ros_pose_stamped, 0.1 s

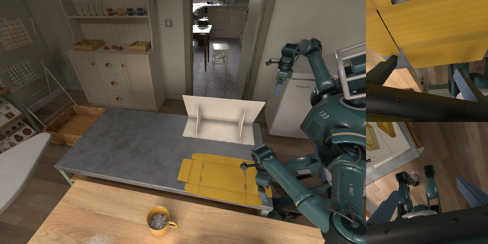R 316 -157 1088, 0 0 -100, 0 -100 0, 110. L 246 337 860, -36 -2 -93, -17 -98 8, 109. Base. Camera 374 871 1595, 37 -68 -63, -89 -45 -4
right_pose: {position: {x: 0.3159, y: -0.1569, z: 1.0883}, orientation: {x: -1.000, y: 0.000, z: -0.002, w: 0.001}}
right_gripper: {position: 0.1100}
left_pose: {position: {x: 0.2463, y: 0.3372, z: 0.8597}, orientation: {x: 0.978, y: -0.091, z: -0.184, w: 0.025}}
left_gripper: {position: 0.1091}
base: {forward: 0.0000, left: 0.0000, turn_left: 0.000}

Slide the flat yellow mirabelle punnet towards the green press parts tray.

right_pose: {position: {x: 0.3171, y: -0.1560, z: 1.0881}, orientation: {x: -1.000, y: 0.000, z: -0.001, w: 0.001}}
left_pose: {position: {x: 0.2750, y: 0.3419, z: 0.8542}, orientation: {x: 0.980, y: -0.099, z: -0.173, w: 0.021}}
left_gripper: {position: 0.1100}
base: {forward: -0.0001, left: -0.0001, turn_left: 0.000}
